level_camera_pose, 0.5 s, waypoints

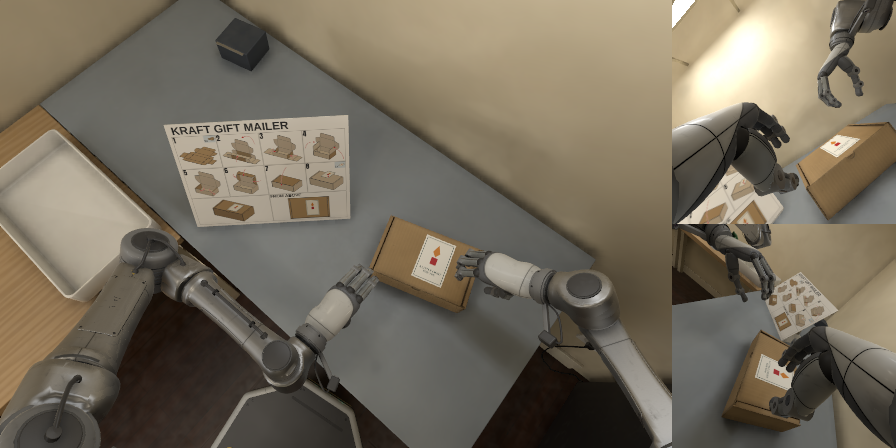R 289 854 187, -11 99 10, -81 -15 57, 49, tips 13 18 134, 25 83 135, 7 83 135, -11 84 131. L 46 856 173, 44 71 55, -44 71 -55, 50, tips 13 -18 134, 25 -84 135, 6 -84 135, -11 -84 131. Base. Camera 1026, -1 93 35, 100 2 0
R572713297489599510419485557049t500500500i500500500m500500500r500500500 L511714293544571555456571445050t500500500i500500500m500500500r500500500 B500500500

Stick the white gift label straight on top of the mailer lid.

R587706290481597518430474566049m499500500 L511714293544571556456571445050
